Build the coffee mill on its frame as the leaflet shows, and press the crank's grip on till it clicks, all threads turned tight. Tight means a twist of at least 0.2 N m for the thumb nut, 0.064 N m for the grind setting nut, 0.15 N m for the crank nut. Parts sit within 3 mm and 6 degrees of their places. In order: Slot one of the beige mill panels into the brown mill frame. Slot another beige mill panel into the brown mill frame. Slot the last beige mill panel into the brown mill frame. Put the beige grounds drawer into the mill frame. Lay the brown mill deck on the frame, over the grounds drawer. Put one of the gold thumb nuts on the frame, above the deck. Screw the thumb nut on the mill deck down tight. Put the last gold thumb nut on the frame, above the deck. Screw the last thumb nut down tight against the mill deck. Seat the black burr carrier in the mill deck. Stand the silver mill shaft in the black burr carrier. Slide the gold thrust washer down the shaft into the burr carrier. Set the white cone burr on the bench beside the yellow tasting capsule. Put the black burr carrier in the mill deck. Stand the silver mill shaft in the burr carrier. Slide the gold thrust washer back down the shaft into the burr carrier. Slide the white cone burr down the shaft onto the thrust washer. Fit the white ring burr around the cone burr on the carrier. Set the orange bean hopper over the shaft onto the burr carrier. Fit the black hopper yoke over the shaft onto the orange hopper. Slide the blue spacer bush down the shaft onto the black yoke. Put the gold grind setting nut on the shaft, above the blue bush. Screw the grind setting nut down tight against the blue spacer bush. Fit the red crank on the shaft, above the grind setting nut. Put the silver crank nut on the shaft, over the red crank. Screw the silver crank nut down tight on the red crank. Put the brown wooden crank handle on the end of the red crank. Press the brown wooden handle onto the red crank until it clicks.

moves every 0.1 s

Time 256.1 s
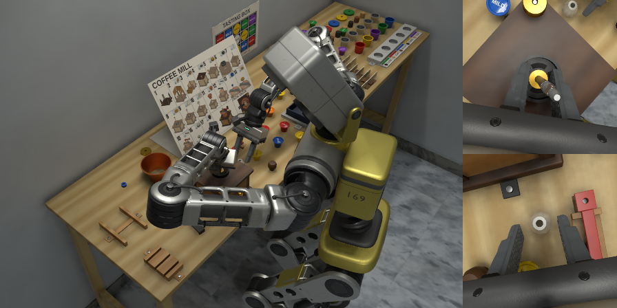C545 R505781526471589465424500565042e572703589 L488760496508589545598500482024e461693405

R494516494501499501500
R496511496
R499505498500500500500
R500501499
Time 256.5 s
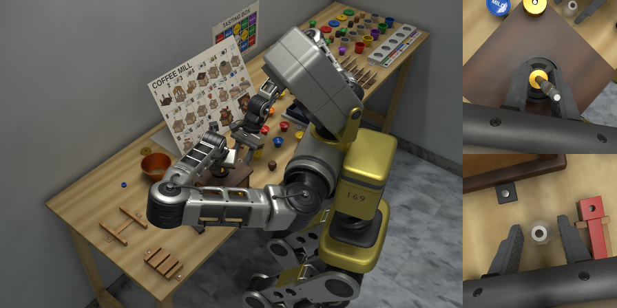C545 R504785525471589465424500565042e567706589 L488760496508589545598500482024e461693405

hold
R500500500500500500460
R500500500500500500460
R500500500500500500460
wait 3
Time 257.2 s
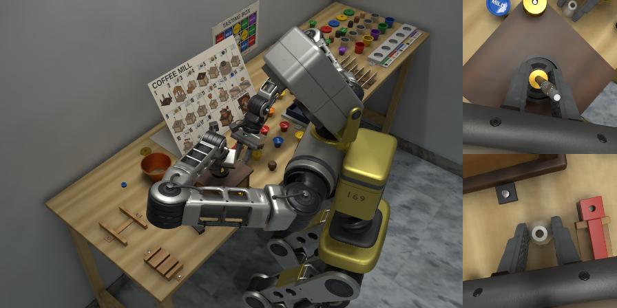C545 R504785525470589465424500564028e567706589 L488760496508589545598500482024e461693405

L500490500
L500479500
L500470500
L500465500
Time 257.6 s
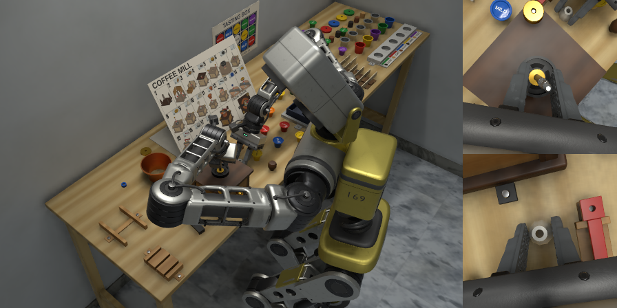C545 R504785525470589465424500565028e567706589 L488752496508589545598500482025e462689404

L500462500e506483494
R500499500 L500462500e507482495
R500492500 L500464500e506484496
R499482499 L498468501e505488497
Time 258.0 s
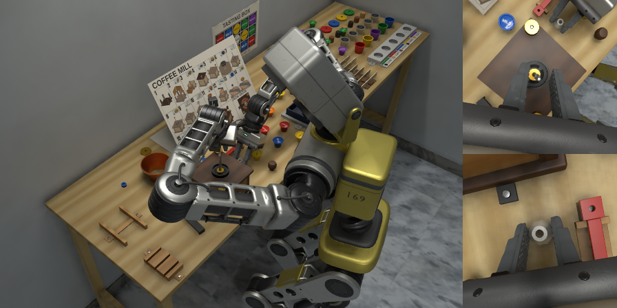C545 R504784525470589465424500565028e567705589 L488735496508589545598500482025e464682402

R498469497 L491476502500501500500
R497459493e502481498 L483484504500502500500
R494453487e497476497 L470494506500504500500
R492452482e490476494 L459503509500505500500
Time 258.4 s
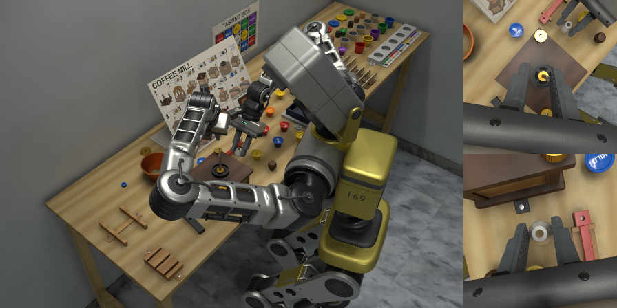C545 R502767522470589466424499565028e568697588 L481728497509589544598500479025e465682402

R490453478e485476492 L450509511500507500500
R489454476e482475490 L445512512500508500500
R488456473e479474487 L444516512500509500500
R488457472e478474484 L445518512500509500500
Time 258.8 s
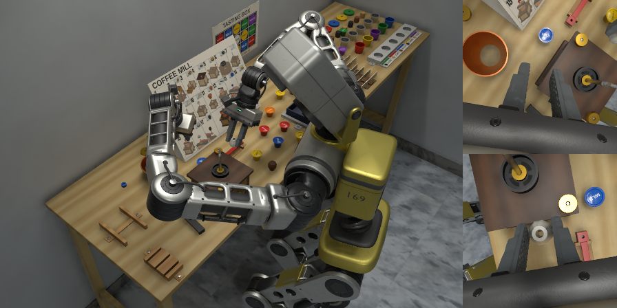C545 R497747511471589466424500565028e560686584 L458733503515589543595499467025e461690409

R488462473e479476483 L447519513500508501500
R489468475 L453520513501506501500
R490478479 L466519512501504501500
R493489483 L480516510500503501500
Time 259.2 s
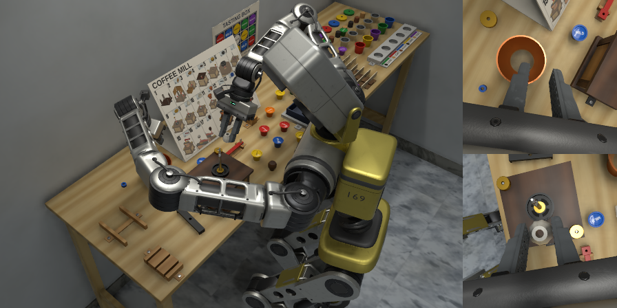C545 R492733500471589466424500564028e552677577 L438741508520589542591499458025e459697421

R496496491 L492509506
L498503502
hold
R500500500
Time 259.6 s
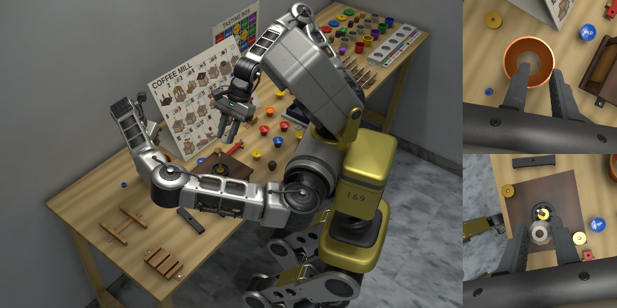C545 R491732498470589465424500565028e550676575 L436743510520589541590500457025e460699424

R499500499
R496501495
R492501491499500500500
R491502489
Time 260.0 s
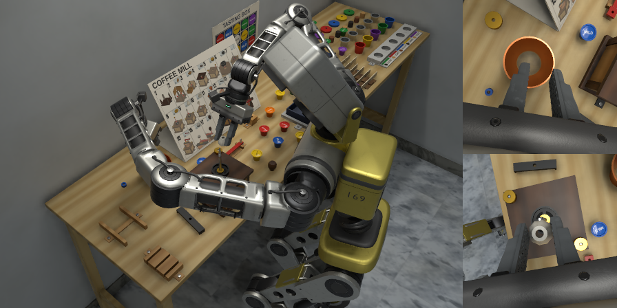C545 R489732495471589465424500564028e547676574 L436743510520589541590500457025e460698424

R492503490
R495503493
R497503497
R499505499
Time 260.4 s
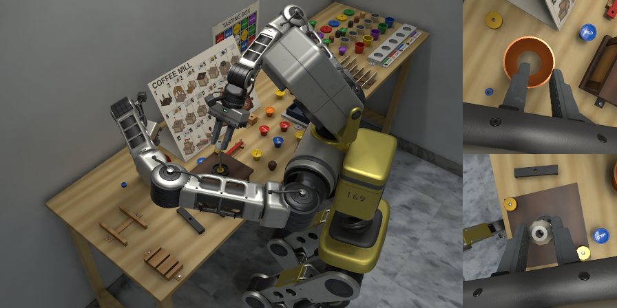C545 R487734493471589465424500565028e544676571 L436743510520589541590500457025e460698424

R500508500
R501510501
R501512501
R500518500
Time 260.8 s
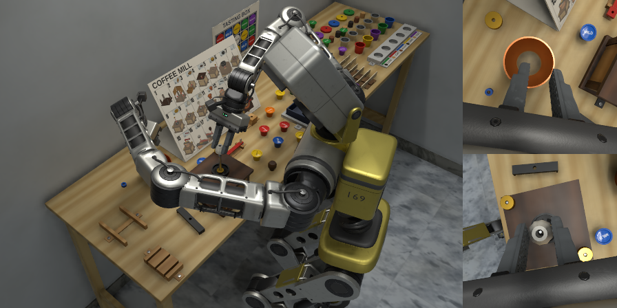C545 R487739493470589465424500565028e543678572 L436743510520589541590500457025e460698424

R500525500e494505498
R500530500
R500531500
R500528500
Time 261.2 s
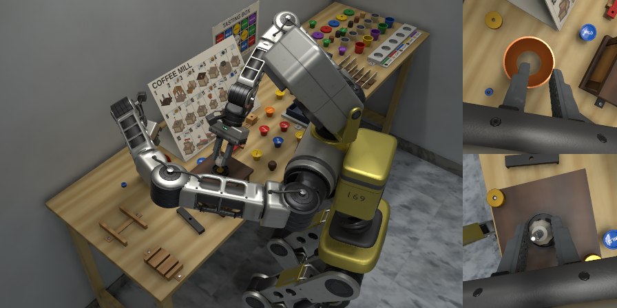C545 R487752493471589465424500564028e539681571 L436743510520589541590500457025e460698424

R500523500
R500516500
R500511500
R500505500
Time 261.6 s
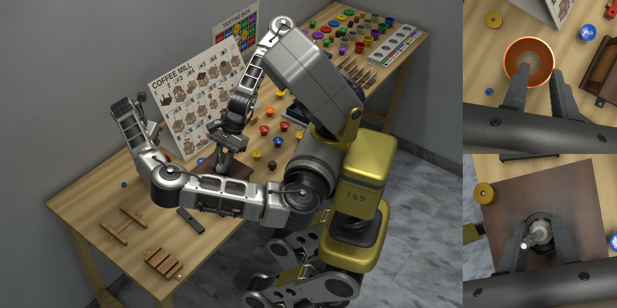C545 R487758493470589465424500565028e537685571 L436743510520589541590500457025e460698424

hold
hold
R500501501500500500510
hold
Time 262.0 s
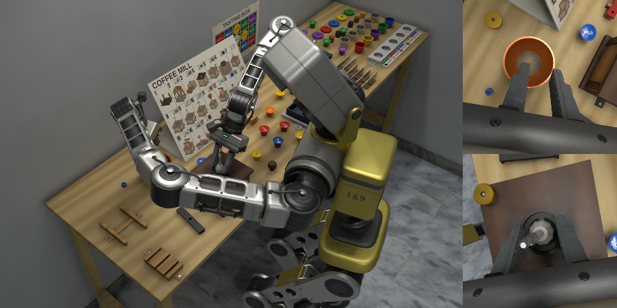C545 R487758493470589465424500565038e537685571 L436743510519589541590500457025e460698424

hold
hold
hold
hold
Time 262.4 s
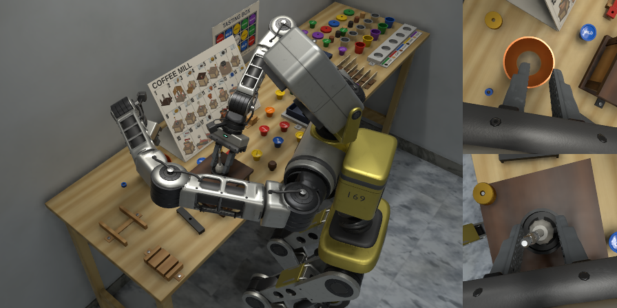C545 R487758493470589464424500565038e537685571 L436743510520589541590500457025e460698424

R500492500 L499506499500497500540
R500481500 L499514499500493500540
R500470499 L499523498500487500540
R500465500e510483499 L498530498500481500540
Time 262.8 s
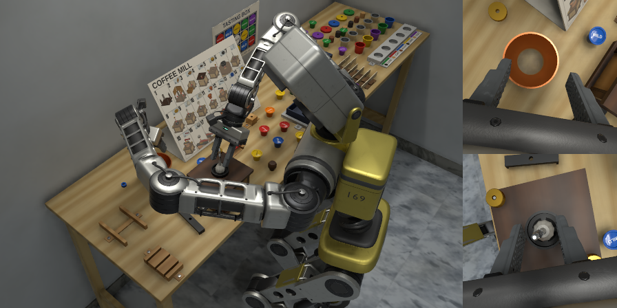C545 R487749493470589465424500565038e539682572 L436751509513589543596500471080e459700421

R500463500 L497534499500478500540
R500463500 L497532500500479500514
R500467500 L498525502500485500500
R501472502500501500500 L499517504500491500500
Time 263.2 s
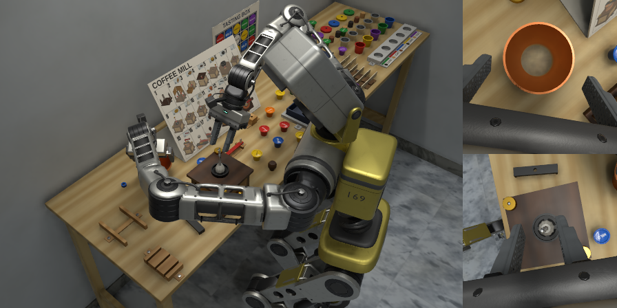C545 R487733493470589465424500565038e544676572 L434763510501589545600500497110e459703418

R503480510500503500500 L500508503
R507489519500505499500 L501503501500499500500
R512497532500509499500 L500500500
R515503544500514500522e541506522
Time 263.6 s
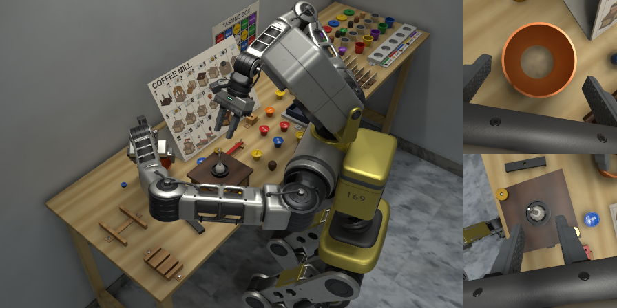C545 R491729504467589468431501573038e552676576 L434765510500589545600500499110e459704419

R518508552500517500500e548511523
R519510555501520500500e551517522
R520511556501522500500e551522518
R520512557500523500500e551526513
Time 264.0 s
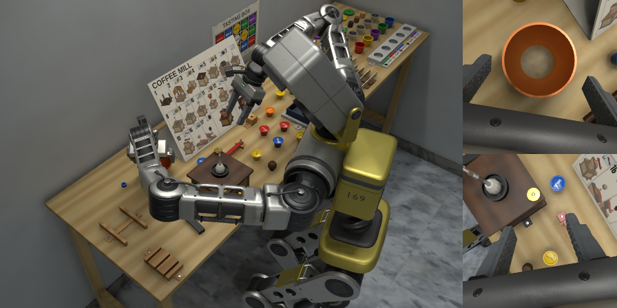C545 R500734528458589480457500590060e575683585 L434765510501589545600500499110e459704418

R520513557500525499500e549528509
R520513557501527499500e545530505
R520513557501528499500e541531501
R520514558501529499500e538531498
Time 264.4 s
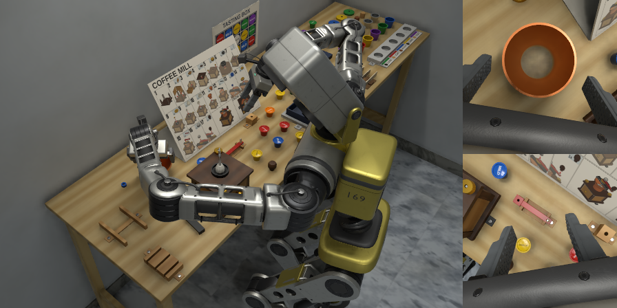C545 R509739552454589497496501600060e596696587 L434764510500589545600500499110e459704418

R521514558501530500500e536532495
R521514559501531500500
R522514559500531499500
R522514558500532499500
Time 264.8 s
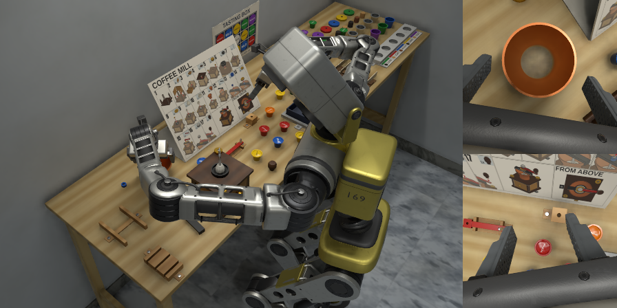C545 R519745577458589517541501591060e610709584 L434765510501589545600500499110e459704418

R522514558501532500500
R523514558501532500500e513515492
R524515558501531499500
R523514557501531499500
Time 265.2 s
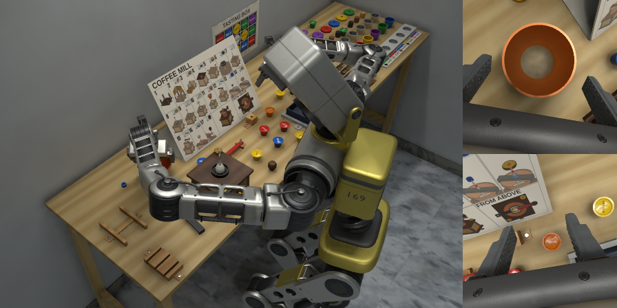C545 R530752602471589535578501563060e616715581 L434764510500589545600500499110e459704418

R523515557501530499500
R524514556501530500500
R524515555501529500500
R523515555500527500500
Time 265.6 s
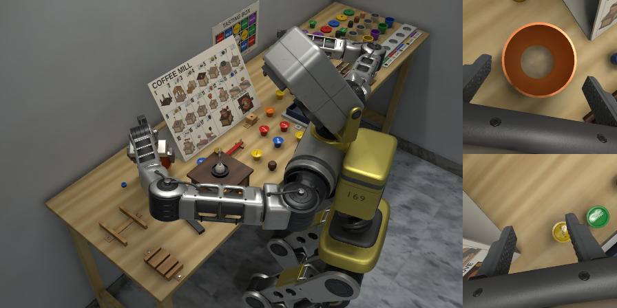C545 R541759626489589544597500523060e616714581 L434765510500589545600500499110e459704418

R523515555500526499500
R523515555501525499500
R522515554501523500500
R522515553501521500500
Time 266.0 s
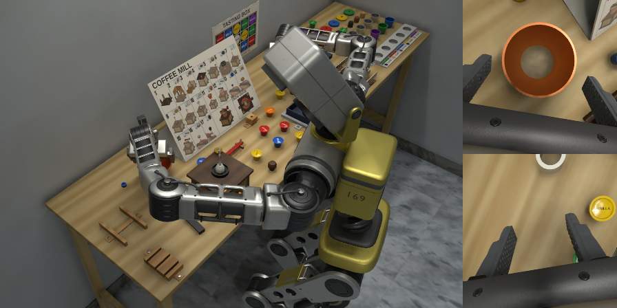C545 R552766649506590544599500487060e609709584 L434765510500589545600500499110e459704418

R521516551501518500500
R519516548501516500500
R514514537501511500500
R508511524501506500500e478502505
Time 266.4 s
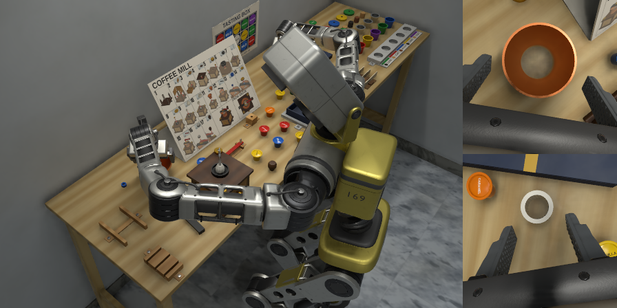C545 R560772667515589542594500467060e596706588 L434765510500589545600500499110e459704418

R502505512501503500500e488504502
R499501504
hold
hold
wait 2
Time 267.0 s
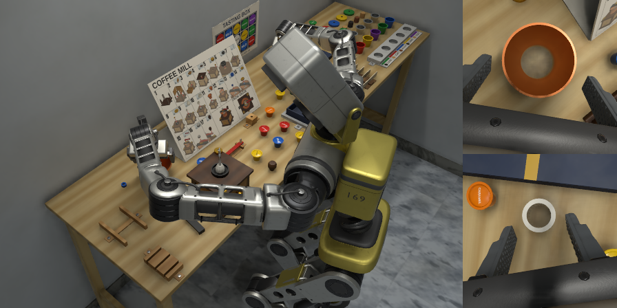C545 R560773669516589543594500465060e593707589 L434765510500589545600500499110e459704418

hold
R499501500
hold
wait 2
R501507503
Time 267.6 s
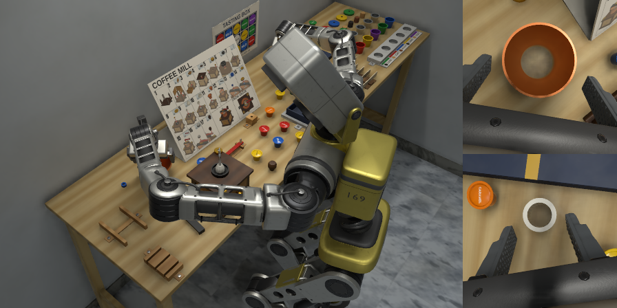C545 R560773669516589543594500465060e593707589 L434765510500589545600500499110e459704418

R502514507
R503519509
R503519509
R502515507
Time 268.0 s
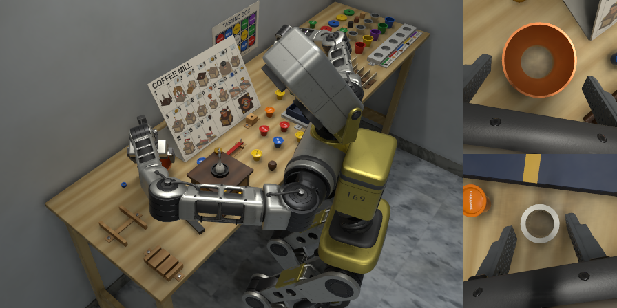C545 R561781672516589543594500465060e587710590 L434765510500589545600500499110e459704418

R501510505
R501505502
hold
hold
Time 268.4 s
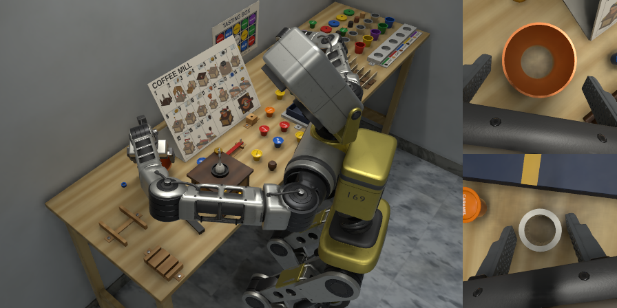C545 R561784673516589543594500465060e585711590 L434765510500589545600500499110e459704418

hold
R500500500500500500460
R500500500500500500460
R500500500500500500460
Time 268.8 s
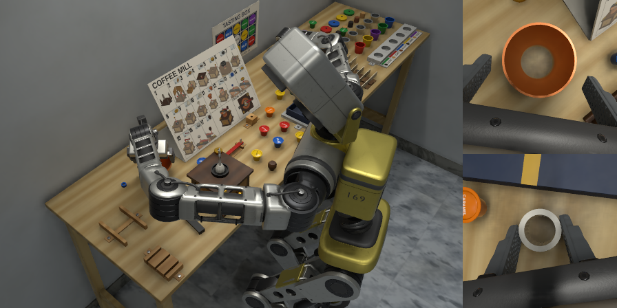C545 R561784673516589543594500465047e585711590 L434765510500589545600500499110e459704418

R500500500500500500490
R500500500500500500490
R500500500500500500490
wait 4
R499493498500499500500
R497486494500498500500
R493480482500494500500
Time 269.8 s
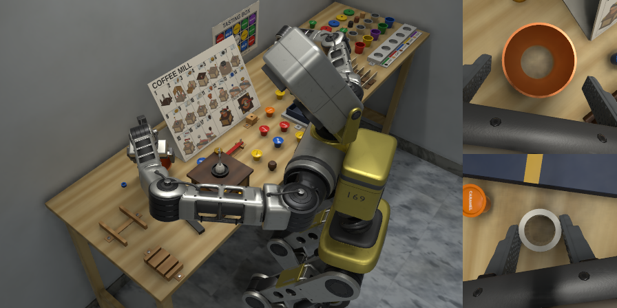C545 R560780671515589543595500468047e588710590 L434765510501589545600500499110e459704418

R488478469500490500500
R483478458500485501500
R479479451499482500500
R478480447499479500500
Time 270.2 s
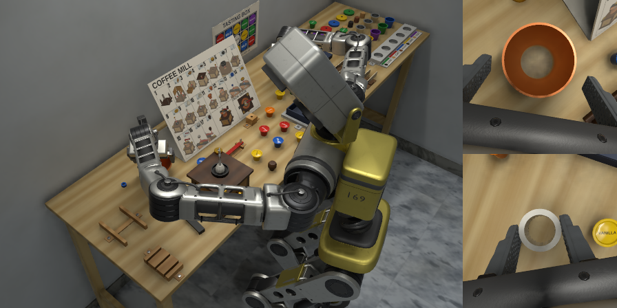C545 R552770652504589545600500491047e605709586 L434765510501589545600500499110e459704418

R477481446499477500500
R477482446499475500500
R477482445500473500500
R477483444500472500500
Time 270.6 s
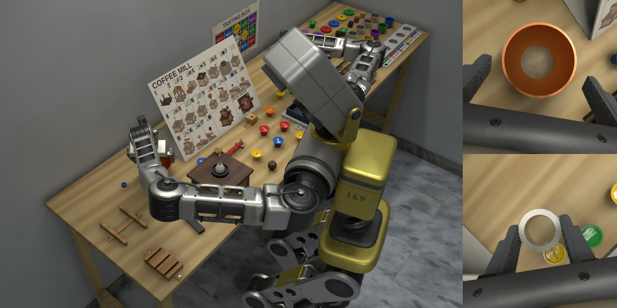C545 R542762629486589544596500529047e616712581 L434765510501589545600500499110e459704418

R477484444499471499500e509506494
R477484444499469499500e505507496
R476484443499468500500
R477485442499468500500
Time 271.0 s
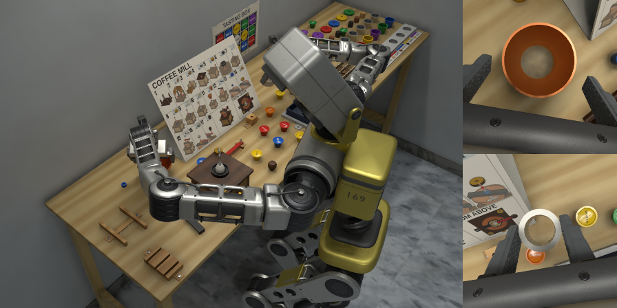C545 R531754604469589534573500568047e620714579 L434765510501589545600500499110e459704418

R477485442499468500500
R477485441499467500500
R477485441499467500500
R477485441499467499500
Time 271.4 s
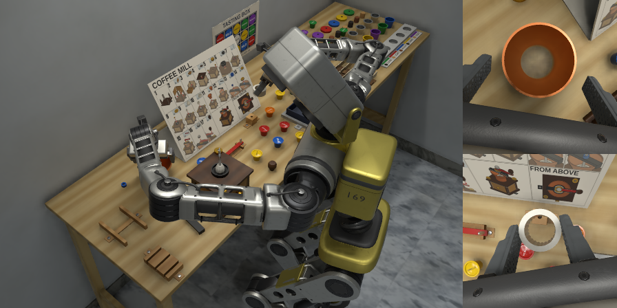C545 R521747579457589515533500594047e616712581 L434765510500589545600500499110e459704418

R478484441499468499500
R479484441499469500500
R479485441499469500500
R480485441500470500500e460476510
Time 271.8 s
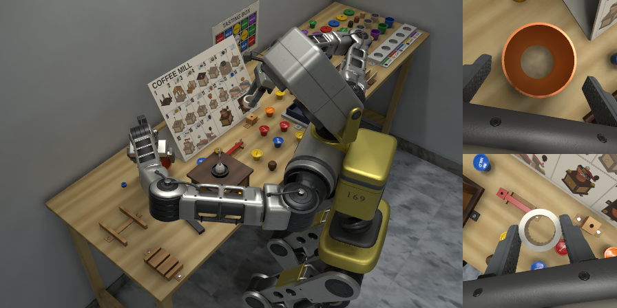C545 R512741554455589494486500599047e603705586 L434765510500589545600500499110e459704418

R480485441499471500500e457471507
R480485442499473500500e453469503
R480486442499475500500
R481486442499477500500
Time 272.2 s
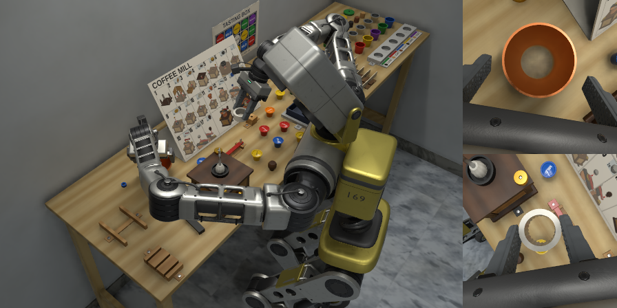C545 R503734529461589477449500586047e582692588 L434765510500589545600500499110e459704419

R481487443499478500500
R481488444499480501500e446478483
R482490447499483501500e450480479
R486495459500488500500
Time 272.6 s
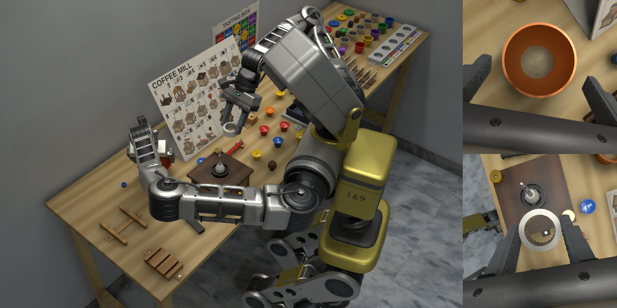C545 R495730506469589467427500568047e559682582 L434765510500589545600500499110e459704419

R490500472499493500500
R495501487499497500500
R498500496
R500500500
hold
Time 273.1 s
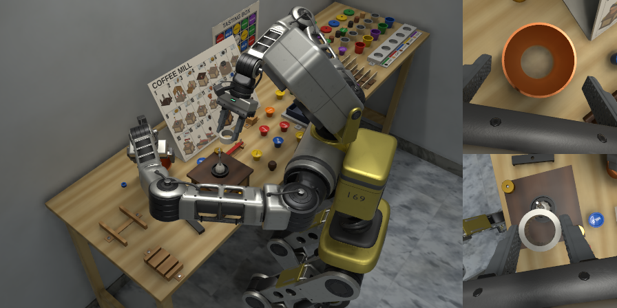C545 R493730500471589466424500565047e551681578 L434765510500589545600500499110e459704419

hold
hold
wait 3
R495500494
R489501487
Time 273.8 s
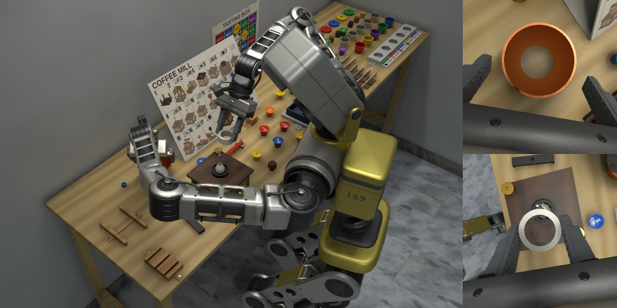C545 R492730499471589466424500565047e550681577 L435765510500589545600500499110e459704418

R487502485
R489503487500500501500
R493504492
R497505496
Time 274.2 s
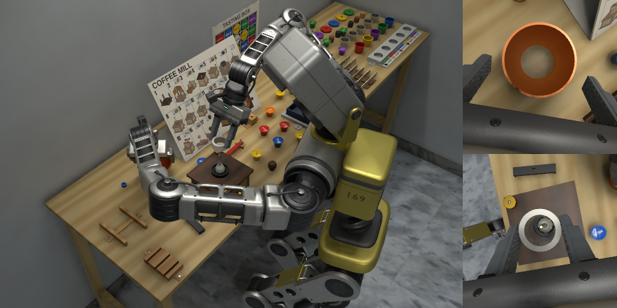C545 R487732494470589466424500565047e543680573 L434765510500589545600500499110e459704418

R499508499
R500514500
R500523500
R500530500e495509501
